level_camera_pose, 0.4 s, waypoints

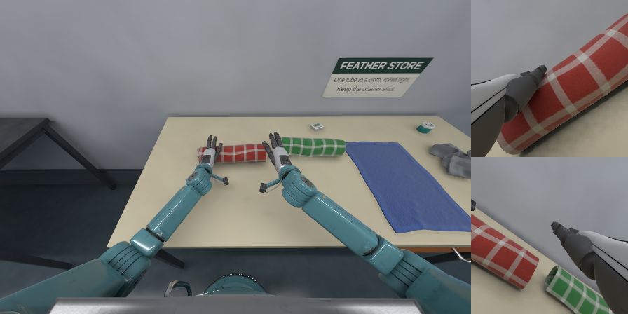R 142 481 404, -10 83 55, 6 -54 84, 29, tips 56 104 74, 26 143 97, 5 153 102. L -96 562 479, 10 83 55, 7 54 -84, 29, tips 54 -105 74, 27 -144 97, 4 -153 101. Base. Head 0 49. Camera 1373, 0 75 66, 100 0 0
R535620351490583555506446584029t500500500i500500500m500500500 L476641370510583555507554416029t500500500i500500500m500500500 B500500500 E500500

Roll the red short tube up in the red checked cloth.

R535620351489583554506446584029t499501500m499499500 L476640376510583554507554416028t502501501i500500501m500500501 E502499
